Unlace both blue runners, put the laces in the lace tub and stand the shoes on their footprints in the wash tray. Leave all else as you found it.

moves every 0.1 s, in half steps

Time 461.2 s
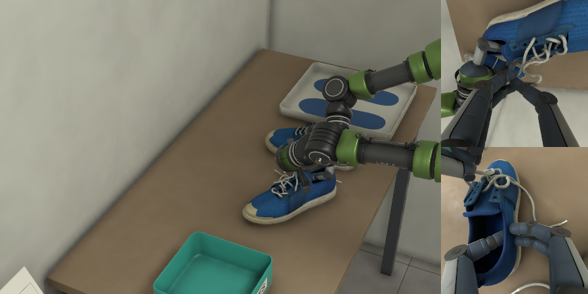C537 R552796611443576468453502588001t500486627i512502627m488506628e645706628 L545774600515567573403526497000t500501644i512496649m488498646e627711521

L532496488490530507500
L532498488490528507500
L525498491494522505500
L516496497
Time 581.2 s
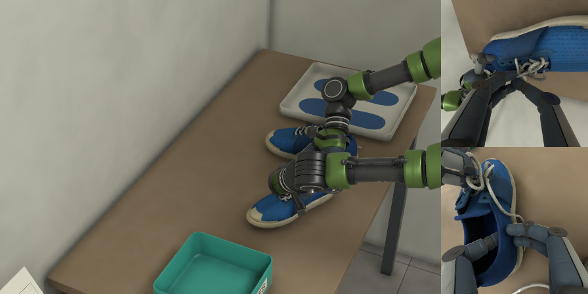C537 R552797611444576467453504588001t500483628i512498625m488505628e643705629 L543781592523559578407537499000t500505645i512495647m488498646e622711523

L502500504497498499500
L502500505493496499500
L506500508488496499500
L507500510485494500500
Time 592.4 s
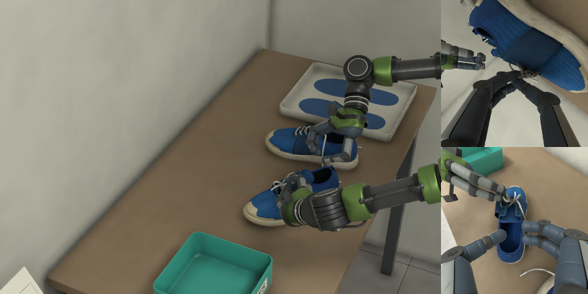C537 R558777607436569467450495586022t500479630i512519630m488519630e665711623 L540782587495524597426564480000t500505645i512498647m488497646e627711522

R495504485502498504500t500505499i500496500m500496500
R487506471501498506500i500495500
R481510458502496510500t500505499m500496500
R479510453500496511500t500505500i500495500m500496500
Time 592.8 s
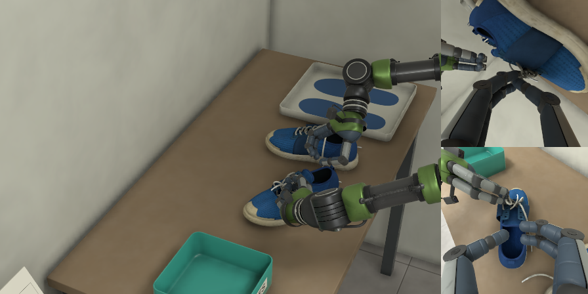C537 R556778603434567466449493586014t500484629i512515630m488515630e664711623 L540782587495525597426564480000t500505645i512498647m488497646e627711522

R479510453501496513500i500495500m500496500
R478510451501496513500t500504500i500495500m500496500
R479508453501494513500t500505500i500495500m500496500
R479508454500494511500i500495500m500496500
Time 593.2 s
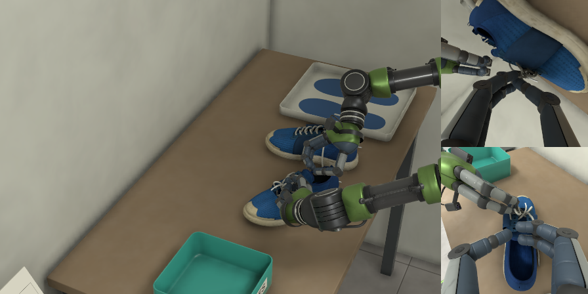C537 R552779596431563466448489585005t500489629i512510630m488511630e662710622 L540782587495525597426564480000t500505645i512498647m488497646e627711522

R487506466t500504500i500495500m500496500
R494504481500498504500t500504500i500496500m500496500
Rt500504500i500497500m500496500
Rt500502499i500499499m500499499
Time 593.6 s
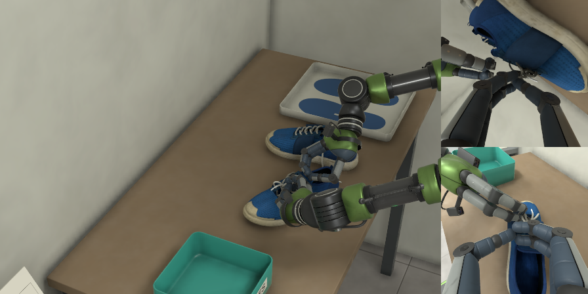C537 R550780591429561464447487584000t500493629i512505631m488507630e660710622 L540782587495524597426564480000t500505645i512498647m488497646e627711522

Rt500506496i500494497m500495498
Rt500512491i500490494m500491495
R496500500t500515488i500487492m500488493 L501498502500502500500
R487506499500502500500t500510493i500491495m500492496 L496496506499506498500
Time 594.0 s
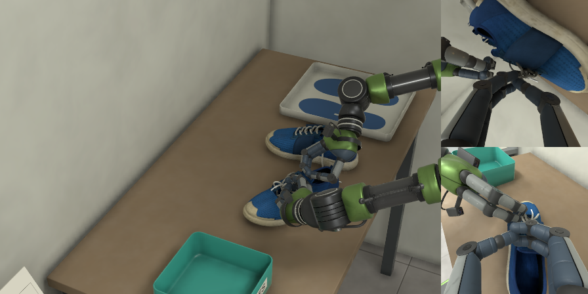C537 R550780591429561464447487584000t500499626i512502629m488503628e660710622 L540782587496524597426564481000t500505645i512498647m488497646e627711522

R479510498500504500500t500504498i500496498m500497499 L493496510498510496500
R479514498500504500500t500499501i500500501m500500501 L491496513498512495500
R485514500500504500500t500497502i500502501m500503501 L490496516498512495500
R492512501t500497501i500502501m500502501 L490496516498512495500
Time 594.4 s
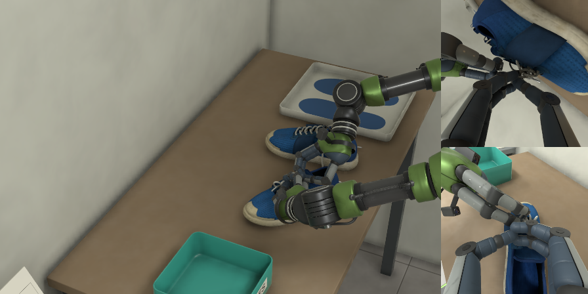C537 R546782591428561466449487585000t500496628i512503630m488504630e656709622 L538782589502526597426566484000t500505645i512498647m488497646e623711523

R500514500 L491494513498510495500
R503512501t500499500 L497496508
R503510501 Lt500476485i500519489m500518490
R504508500t500501500m500499500 Lt500481490i500515492m500514493
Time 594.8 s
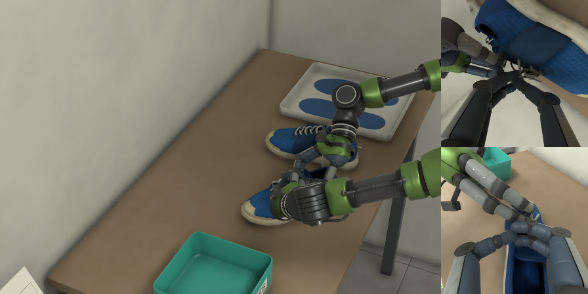C537 R546784591428561466449487585000t500495628i512504630m488505630e654709622 L537781590506526596427567486000t500505645i512498647m488497646e620711524

Ri500500499 Lt500483491i500513493m500512494
R504506500 Lt500487494i500510495m500509496
hold
Ri500499500 Li500511495
Lt500486493i500512494m500510495
R504504500 Lt500485493m500511495
R506506499 L500498500t500484491i500513493m500512494
R506508499 Lt500481490i500515492m500514493
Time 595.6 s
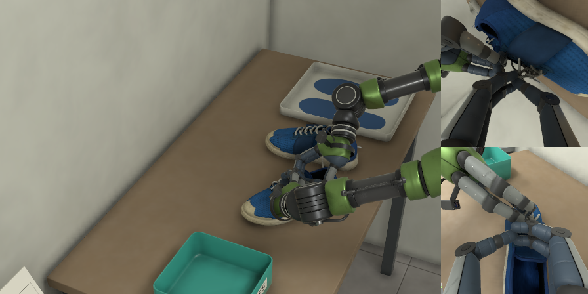C537 R546785592428561466449487585000t500496628i512504630m488505630e654709622 L538781590506526596427567486000t500505645i512497647m488497646e620711524

R508510499 L498496501t500479488i500517491m500516492
R508510499 L498494501t500477486i500519489m500518490
R508512499 Lt500474484i500521488m500520489
R508512499t500501501 L496494500
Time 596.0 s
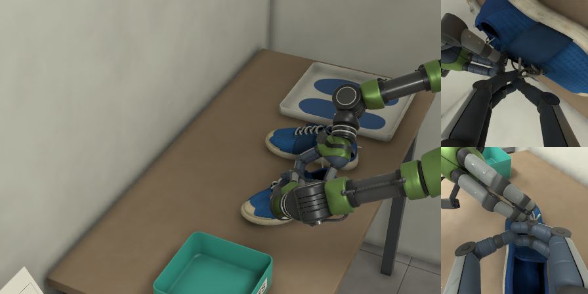C537 R546785592428561466449487585000t500496628i512504630m488505630e654709622 L538781590507527596427567486000t500504645i512497647m488498646e620711524

L496492500t500475484
hold
R510510498
R510510498
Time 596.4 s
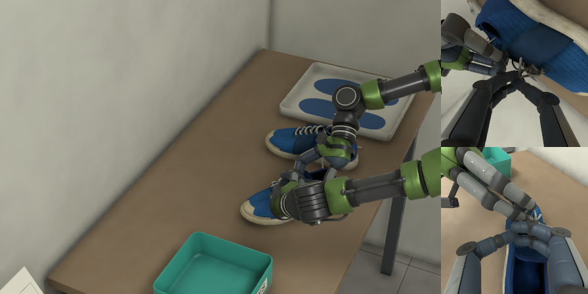C537 R546785591428561466449487585000t500496629i512504631m488506630e654709622 L537781590507527596427567486000t500504645i512497647m488498646e620711524

hold
hold
Rm500498500
hold
hold
Rt500499500
hold
hold
hold
Rt500501500
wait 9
R508510499
hold
R510512498
L496494500
R511514500
L494492501
R511514500
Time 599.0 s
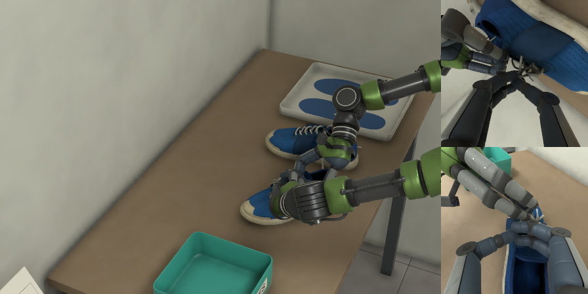C537 R546786591428560466449486585000t500496629i512504631m488506630e654709622 L537781590507527596427567486000t500504645i512497647m488498646e619711524

hold
R513514499 L494492501
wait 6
Rt500499500
hold
hold
Rt500501500
hold
hold
L496492500
L494490501
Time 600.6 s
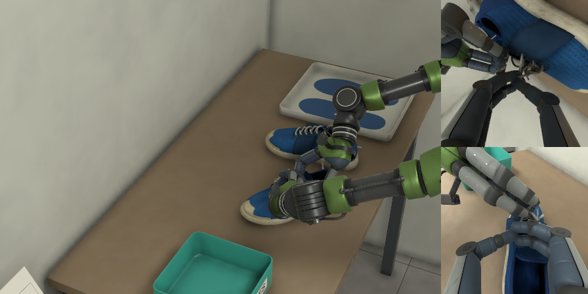C537 R547786591428560466449486585000t500496629i512504631m488506630e654709622 L537780591507527596427567486000t500504645i512497647m488498646e619711524

R511514500
L491488500
hold
hold
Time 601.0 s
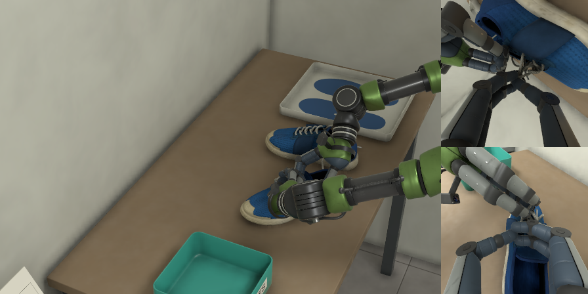C537 R546786591428560466449486585000t500496629i512504631m488506630e654709622 L536780591507527596427567486000t500504645i512497647m488498646e619711524

hold
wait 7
L496492500
hold
hold
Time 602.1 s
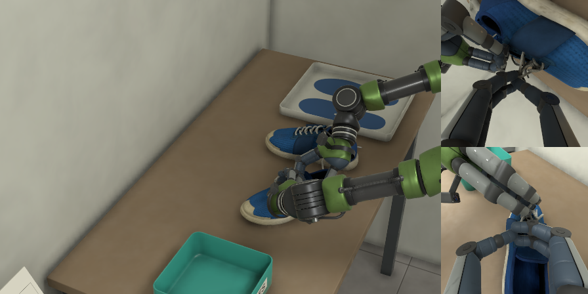C537 R546786591428560466449486585000t500496629i512504631m488506629e654709622 L536780591507527596427567486000t500504645i512497647m488498646e619711524

hold
hold
hold
hold
